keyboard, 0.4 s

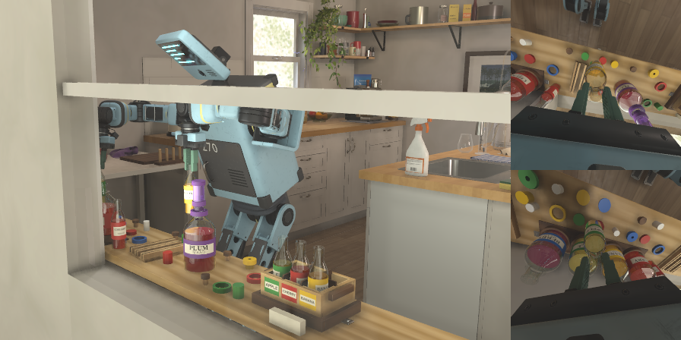R -637 366 2130, -5 98 -20, 97 0 -25, 24. L -219 310 1787, 0 100 0, 71 0 -71, 25. Base. Camera 599, 0 18 98, 100 0 0

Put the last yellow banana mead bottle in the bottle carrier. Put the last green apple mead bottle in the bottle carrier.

R> x12 L> x13 B 0 66 0.1
